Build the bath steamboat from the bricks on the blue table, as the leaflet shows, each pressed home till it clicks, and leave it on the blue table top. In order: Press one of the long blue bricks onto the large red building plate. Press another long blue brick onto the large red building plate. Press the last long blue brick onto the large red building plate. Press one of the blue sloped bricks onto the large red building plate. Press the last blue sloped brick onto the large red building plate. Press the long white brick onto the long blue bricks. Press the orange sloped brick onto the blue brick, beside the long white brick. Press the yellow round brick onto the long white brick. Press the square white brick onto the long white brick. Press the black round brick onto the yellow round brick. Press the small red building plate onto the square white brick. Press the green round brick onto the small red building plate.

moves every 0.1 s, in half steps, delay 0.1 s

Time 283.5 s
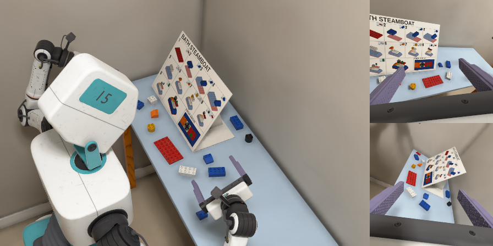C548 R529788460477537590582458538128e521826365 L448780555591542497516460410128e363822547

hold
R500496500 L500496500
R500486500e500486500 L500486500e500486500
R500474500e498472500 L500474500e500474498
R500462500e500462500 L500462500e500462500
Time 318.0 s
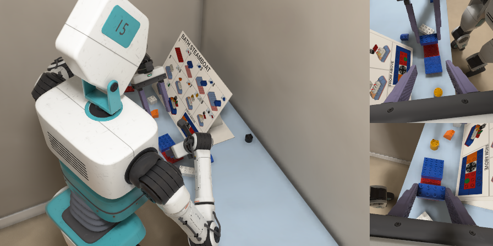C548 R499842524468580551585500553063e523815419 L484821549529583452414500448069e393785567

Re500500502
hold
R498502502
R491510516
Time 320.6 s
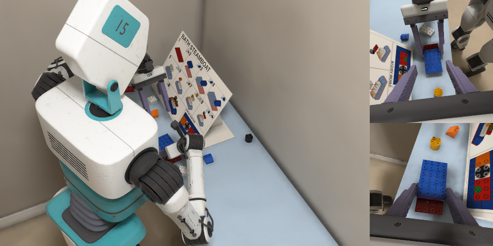C548 R494853532469580551585500552069e517817424 L484820549529583452414500448069e393784567

R502468500
R509438496500500500485
R547446481500504500500
R589466463502508502500e537488458
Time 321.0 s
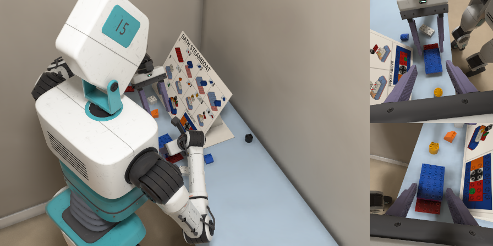C548 R495846532469580552585500552069e519816426 L484821549529583452414500448069e393784567

R609480453505508503500e537484440
R613488452505510503500e539480438
R611492454502510502500e536478442
R604496458502508502500e529478452
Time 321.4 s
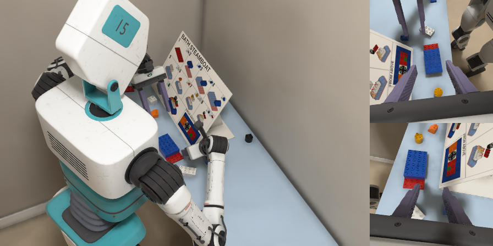C548 R517841522471578556589500546054e528813414 L484820549529583452414500448069e393784567

R577506475502506502500
R546520493502506500500
R519518503
hold
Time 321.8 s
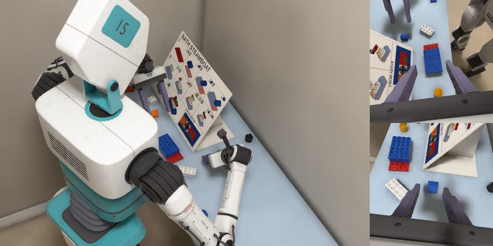C548 R534842516473576559591500542054e532809407 L484821549529583452414500448069e393784567

R500500500
hold
R500504502
R494518513
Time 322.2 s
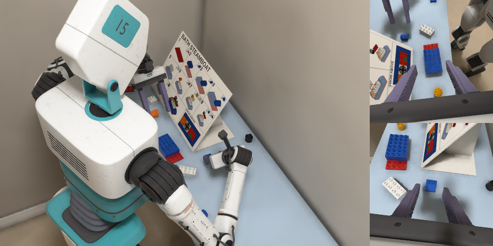C548 R535842516474576559591500541054e532809407 L484821549529583452414500448069e393784567

R488530525
R485536529
R487536529
R488530523500500500500
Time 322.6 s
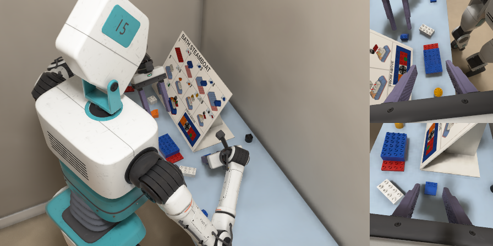C548 R533848521474577559591500541054e530811410 L484821549529583452414500448069e393784567

R493520516
R496510509
hold
hold
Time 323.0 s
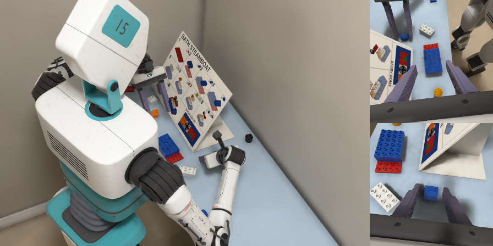C548 R531853525474577559591500541054e528812414 L484821549529583452414500448069e393784567

R502500500500500500460
R502500500500500500460
R500500500500500500460
R500500500
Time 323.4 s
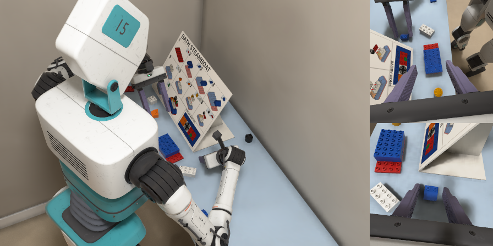C548 R531853525474577559591500541054e528812414 L484821549529583452414500448069e393784567

hold
R500500500500500500464
hold
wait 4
R491480498
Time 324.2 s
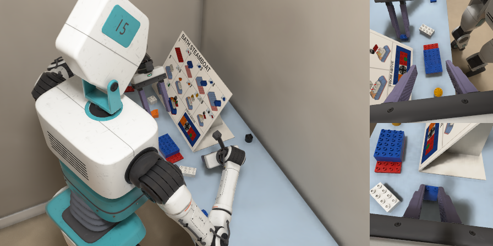C548 R531853525474577559591500541031e528812414 L484821549529583452414500448069e393784567

R478462492500498500500
R450460485500492500500e493504493
R423464480500488500500
R414466478500488500500
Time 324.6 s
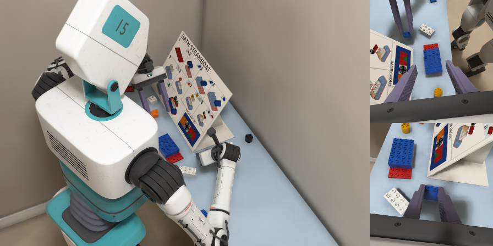C548 R523846522472577558590500545031e528812412 L484821549529583452414500448069e393784567

R419472479498488502500
R439486491500490502500
R460500504500494500500
R479502506
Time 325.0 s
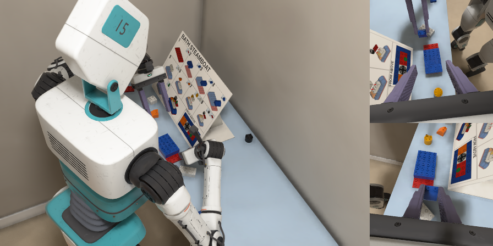C548 R509841519468577556586500551031e525814411 L484821549529583452414500448069e393784567

hold
R500500500
hold
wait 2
R491512516
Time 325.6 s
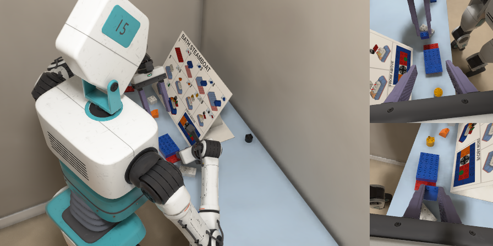C548 R506841520467577555586500551031e524814412 L484821549529583452414500448069e393784567

R482524532500498500500
R480528532
R483526528e479510520
R491524516
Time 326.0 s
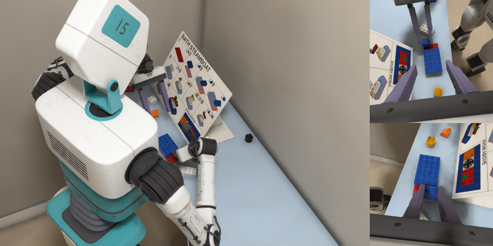C548 R503847526467577555585500552031e522815416 L484821549529583452414500448069e393784567

R495520507
R498516502
R500512500
R500512498498500500500
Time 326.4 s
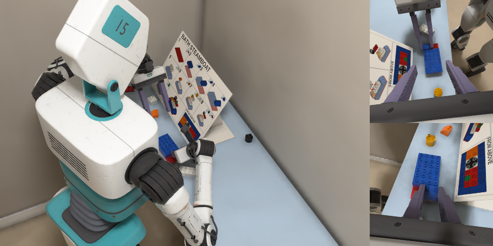C548 R502851528467577555585500552031e520816418 L484821549529583452414500448069e393784567

R501516496
R501522496496500499500
R501526494
R501522494
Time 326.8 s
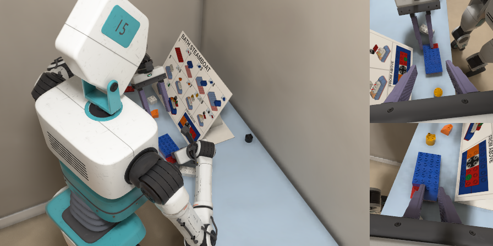C548 R502852528466576555585500552031e520816417 L484820549529583452414500448069e393784567

R501522494494500499500
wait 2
R501514496498500498510
R500506500500500500506
R500504500
hold
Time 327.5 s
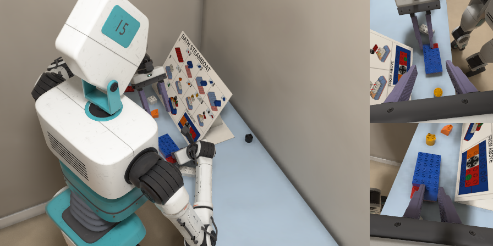C548 R502852528466576555585500552031e520817417 L484821549529583452414500448069e393785567

hold
hold
R500498500
hold
hold
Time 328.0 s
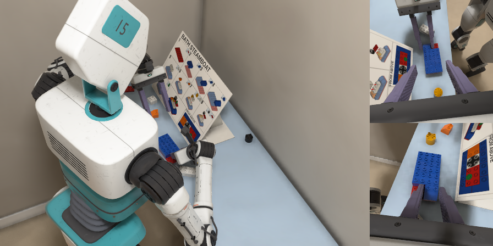C548 R502852528466576555585500552037e520817417 L484820549529583452414500448069e393785567

hold
R500468500
R502440498500494500517
R504450487500476500500e534484520
R505472475498454500500e545478520
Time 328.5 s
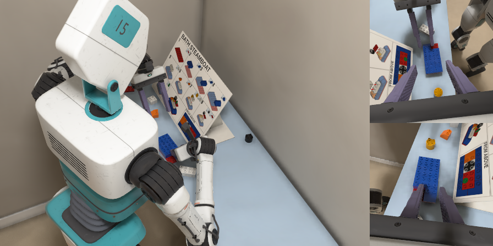C548 R502845527466576555584500554037e522816419 L484820549529583452414500448069e393784567

R508486470498446500500
R508492470500444500500
R506494468500444500500
R506496468500444500500
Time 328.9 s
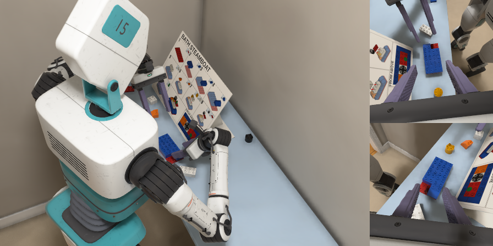C548 R503841521448577537558500581054e532810424 L484821549529583452414500448069e393784567

R506496468498444500500
R506494466498444500500e519476547
R503492465500444500500e525470544
R503490465500444500500e540454539
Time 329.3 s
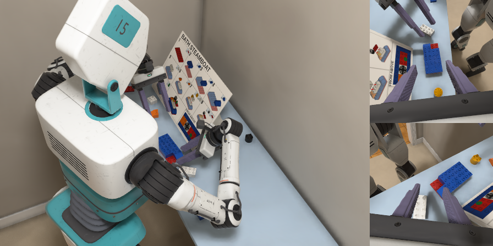C548 R505840514437577512519501598054e539804433 L484821549529583452414500448069e393784567

R505488464500444500500e546442540
R505488462498446500500e542438539
R503486461498446502500e534440540
R501484461498444502500e526440542
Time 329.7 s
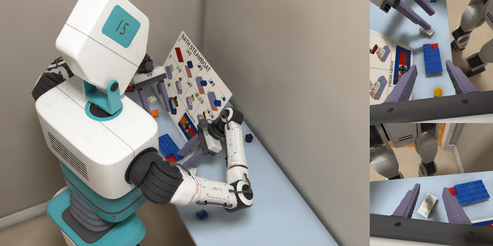C548 R505837506437576484476501597054e548792442 L484821549529583452414500448069e393784567

R500484459500444500500e520440541
R500482459500444500500e516440540
R502486459498446500500e512442540
R505488460498446500500e508442539
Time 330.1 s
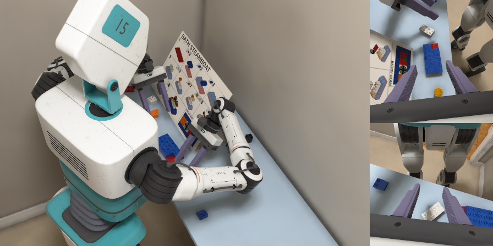C548 R506833497449576459437501578054e553779451 L484820549529583452414500448069e393784567

R507492462500444500500e503440538
R509496462502444500500e501440535
R511500463504446499500e498440533
R516504466504446499500e494438534
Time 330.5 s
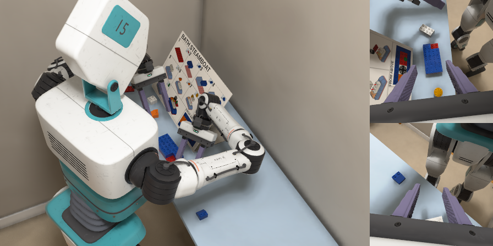C548 R507832488471576441410501545054e554766459 L484820549529583452414500448069e393784567

R520508468504444499500e493452526
R523512469506444499500e495472515
R523518469508446500500
R525522469508446500500
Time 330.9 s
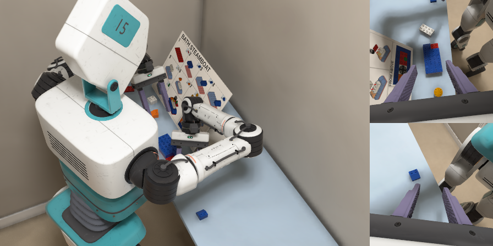C548 R511833480499578438400501503054e553755465 L484821549529583452414500448069e393784567

R527524468507448503500
R527528468507452503500
R523530471507462503500
R517528474502474502500
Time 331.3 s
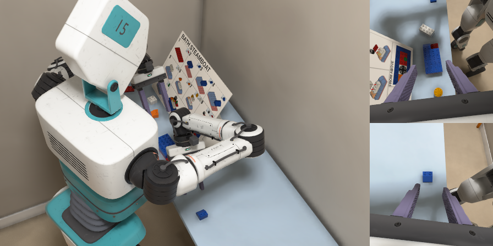C548 R517839473521582447407500464054e554755463 L484821549529583452414500448069e393785567

R510518486500488502500
hold
R500500500
hold
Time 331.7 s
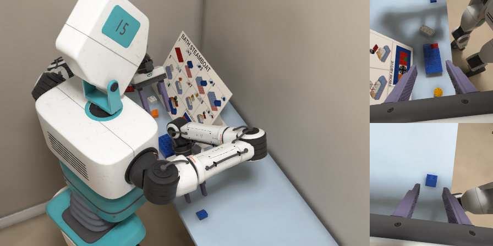C548 R520843470526583451412499453054e556756461 L484821549529583452414500448069e393785567

R502502498
R506518491
R513534481500502498500
R516540477
R514540477
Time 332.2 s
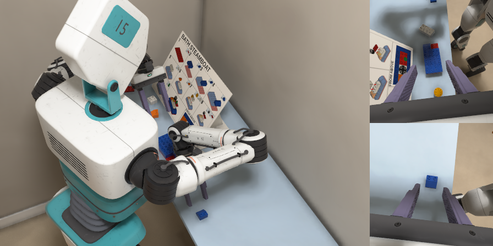C548 R521847468526583450412500453054e556758460 L484821549529583452414500448069e393785567

R511532482
R506522487
R503510493
hold
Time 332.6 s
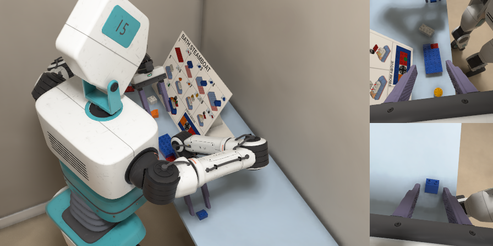C548 R523854464526583450411500454054e557761457 L484821549529583452414500448069e393785567

hold
R500500500500500500460
R500500500500500500460
R500502500500500500460
R500500500500500500460
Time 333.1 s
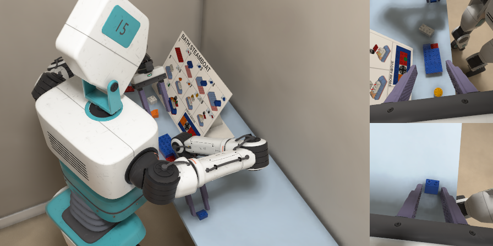C548 R524854463526583450411500453033e557761457 L484821549529583452414500448069e393785567

R500500500500500502490
R500500500500500502490
R500500500500500500490
hold
hold
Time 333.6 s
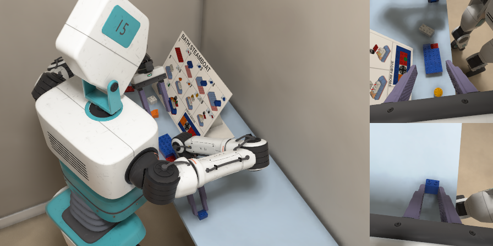C548 R524854463526583450411500453031e557761456 L484821549529583452414500448069e393785567

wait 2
R497486507502508500500
R492472514502520500500
R484474523502534500500
R479486530502546500500
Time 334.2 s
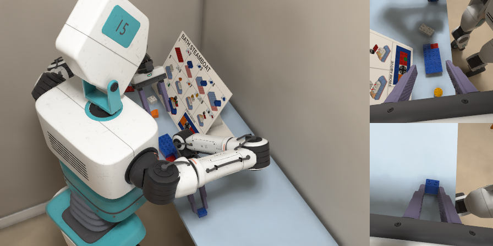C548 R523851465522583449408500460031e558760456 L484821549529583452414500448069e393785567

R476492535502552502500
R475494537504554501500
R476494535504554499500
R475494531504554499500
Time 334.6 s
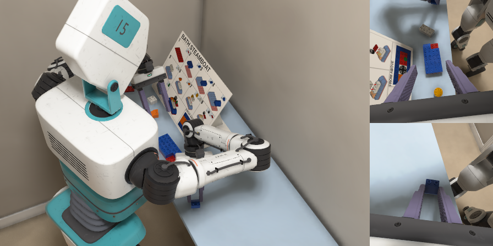C548 R518849472502584446400501497031e558761455 L484821549529583452414500448069e393785567

R477496527504554499500e509500482
R476498525502554500500e510498480
R476498521502554500500
R477498517504554499500
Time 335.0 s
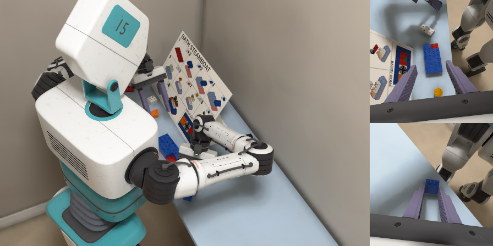C548 R512848479481586452408501539031e560761451 L484820549529583452414500448069e393784567

R476498513504554499500
R476498511504554501500
R477498506504554501500
R476498505504552499500
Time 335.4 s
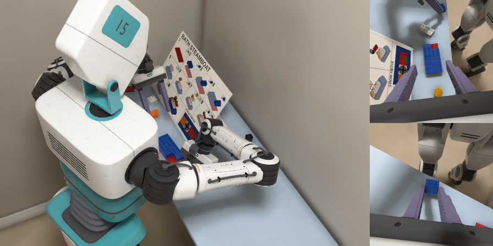C548 R507847482464587466432500573031e563762442 L484821549529583452414500448069e393784567

R476500505504552499500
R478500504504554499500
R481500508502554500500e509494453
R482498512502554500500
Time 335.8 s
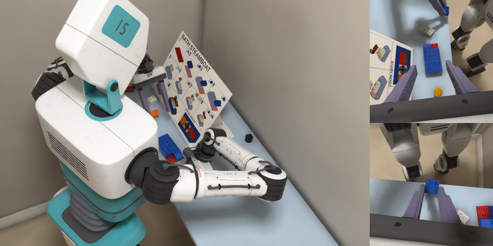C548 R502847483455588483462498592031e566763430 L484821549529583452414500448069e393784567

R485498517500554502500
R490498522500554502500
R493496528500554502500
R496496533501554504500
